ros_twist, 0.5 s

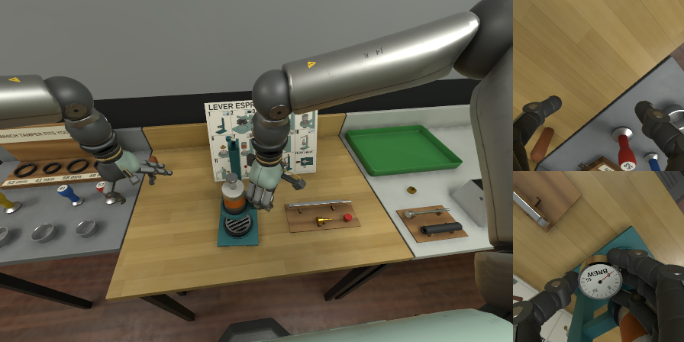R 455 -78 174, -1 0 -100, -77 64 1, 39, tips 0 -27 144, 23 17 145, 0 29 147, -23 19 145. L 547 304 147, 3 1 -100, -64 77 -1, 74, tips 0 47 145, 23 -102 129, 0 -45 146, -23 -101 131. Base. Camera 135 -9 642, 66 -9 -74, -13 -99 0

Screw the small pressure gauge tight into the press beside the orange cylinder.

right_twist: {linear: {x: -0.002, y: 0.000, z: 0.000}, angular: {x: 0.02, y: 0.01, z: 1.14}}
right_gripper: {position: 0.043}
right_thumb: {thumb_x: 0.000, thumb_y: -0.021, thumb_z: 0.004}
right_index: {index_x: 0.000, index_y: 0.005, index_z: -0.001}
right_middle: {middle_x: 0.000, middle_y: 0.019, middle_z: 0.003}
right_ring: {ring_x: 0.000, ring_y: 0.008, ring_z: 0.001}
left_twist: {linear: {x: 0.000, y: -0.001, z: 0.000}, angular: {x: 0.00, y: 0.00, z: 0.00}}
left_gripper: {position: 0.075}
left_thumb: {thumb_x: 0.000, thumb_y: 0.000, thumb_z: 0.000}
left_index: {index_x: 0.000, index_y: 0.000, index_z: 0.000}
left_middle: {middle_x: 0.000, middle_y: 0.000, middle_z: 0.000}
left_ring: {ring_x: 0.000, ring_y: 0.000, ring_z: 0.000}
cmd_vel: {linear: {x: 0.000, y: 0.000}, angular: {z: 0.000}}
